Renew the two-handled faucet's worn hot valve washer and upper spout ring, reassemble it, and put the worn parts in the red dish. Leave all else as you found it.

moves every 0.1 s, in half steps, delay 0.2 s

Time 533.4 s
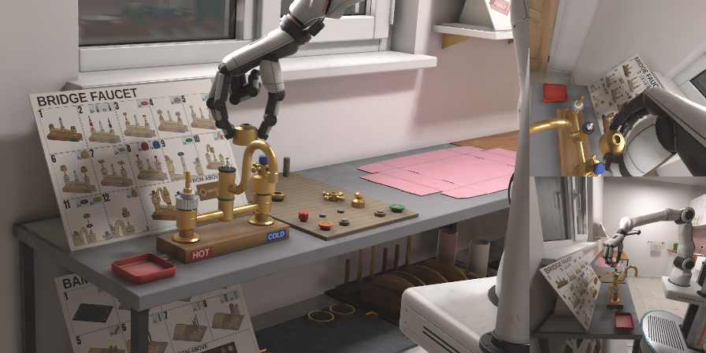C515 R498588662499600500400499506040t521534677i534596679m508594678r486561580l469559573e597503588

R566526583
R561546577
R554558573
R549568567
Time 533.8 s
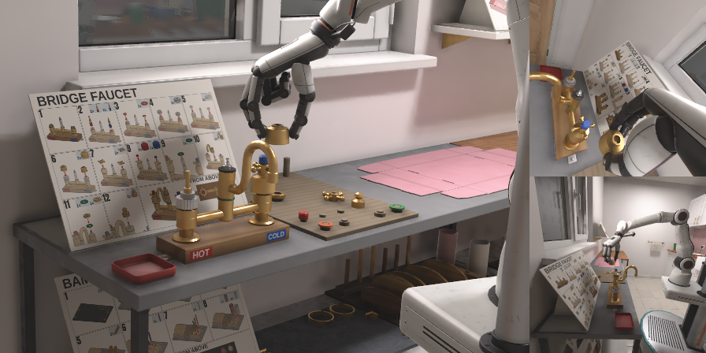C515 R511593677499600500400499506040t521534677i534596679m508594678r486561580l469559573e597505594

R547574565
R543574564
R543574564
R542574559
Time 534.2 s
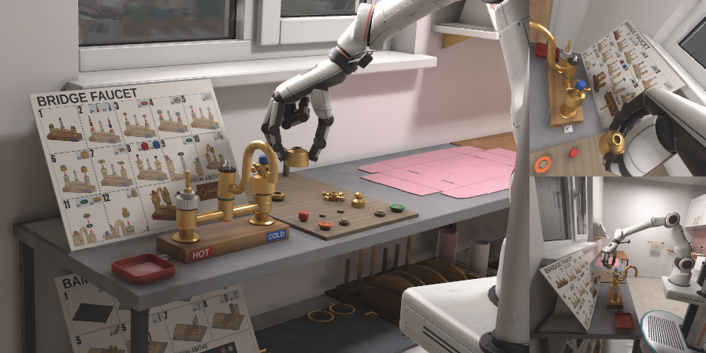C515 R522610694500600499400500505040t521534677i534596679m508594678r486561580l469559573e595511609

R536572551
R522564529
R510554510
R501536499
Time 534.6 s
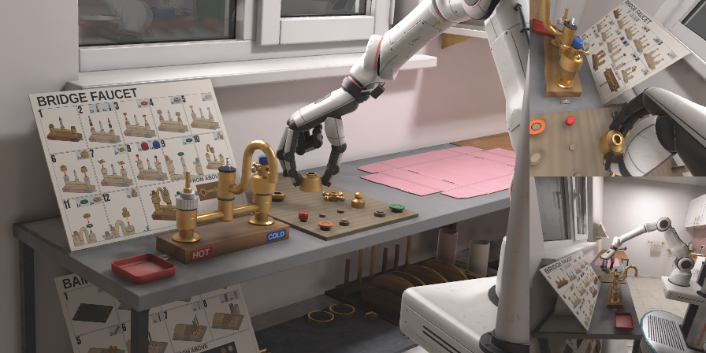C515 R530626704500600499400500505040t521534677i534596679m508594678r486561580l469559573e595518620

R500522497
R500508497
hold
R501498499
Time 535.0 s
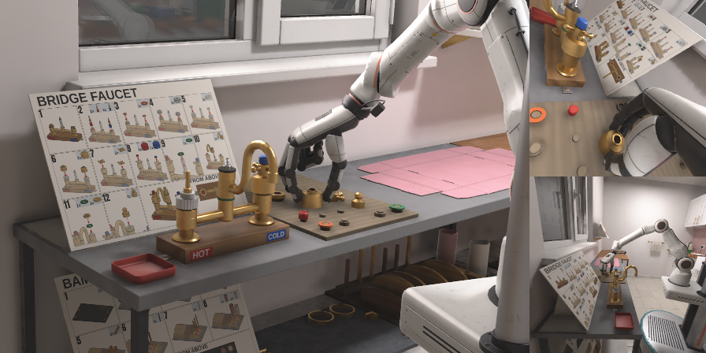C515 R530632704500600499400500506040t521534677i534596679m508594678r486561580l469559573e594520622

hold
Rt502510498i499492498m501497499
R501498499t501503499i500497499m500499499
R501500499t500499500i500501500m500501500
Ri500502500
Rt500499500i500502500m500502500
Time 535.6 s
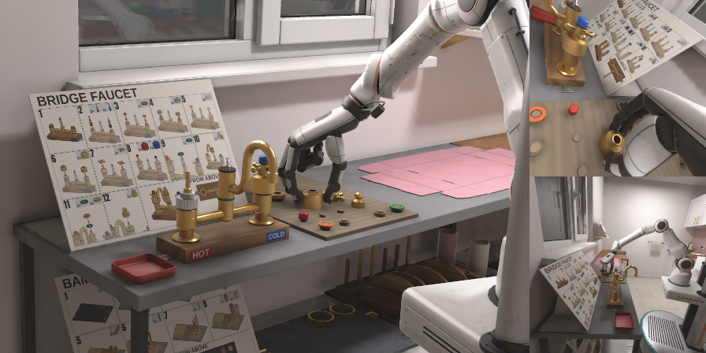C515 R530632704500600500400500506042t521532677i534596679m509595678r486561580l469559573e594520622

Rt500498500i500502500m500503500
R501496499t500495500i499506500m500507500r500499502l500499502
R501484499t500494500i499508499m500508500r500500505l500500504
R500470497t500497500i500506499r500498505l500498504
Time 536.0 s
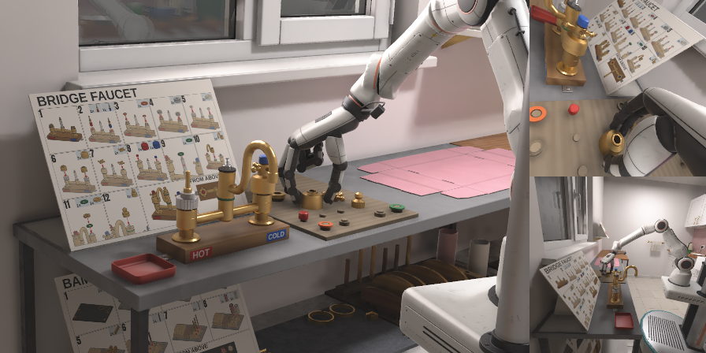C515 R530632704500600500400500506049t521530677i534600679m509599678r486561580l469559573e594520622

R497450491500506500500t500501500i500502499r500497509l501497508
R491436484500514500500
R483434473500524500500i500499500r500499507l501499505
R476444462500530500500r500500503l501500503
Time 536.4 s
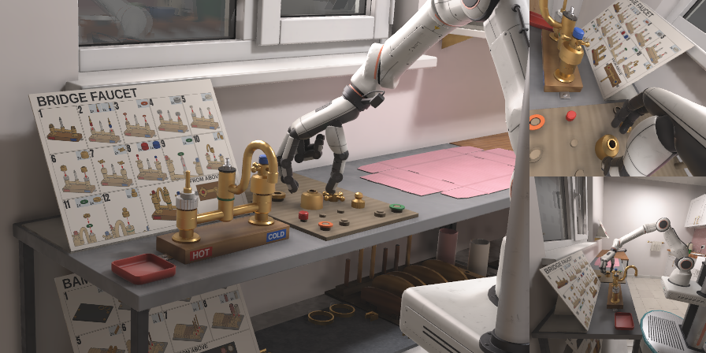C515 R529625703500600500400500509057t521527677i534605678m509605678r486558589l469556580e595518619

R473446457500534500500r500500502
R473448457500534500500
R473448457500534500500
R472448455501534499500
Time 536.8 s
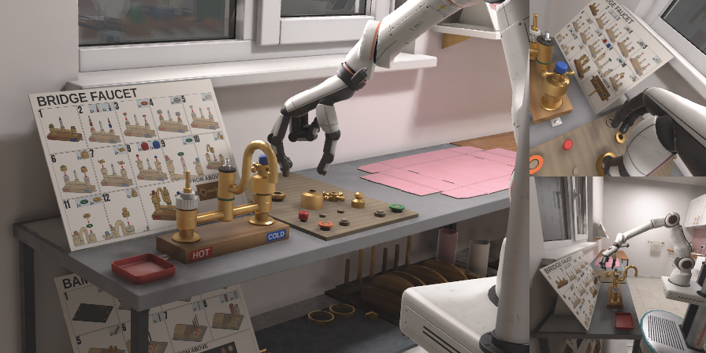C515 R524613696500600500405500532056t521528677i534605678m509605678r486557593l470555584e596509606

R473446457501534499500
R473446457500536500500
R473450457500534500500
R472450455499534499500
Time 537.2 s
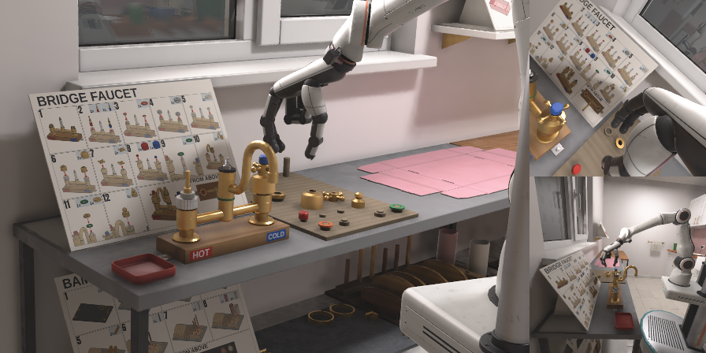C515 R517602687500600500417500556056t521528677i534605678m509605678r486557593l470555585e599504592

R472452455499534499500
R470458457500534500500
R466470452500536497500
R461482449500536497500
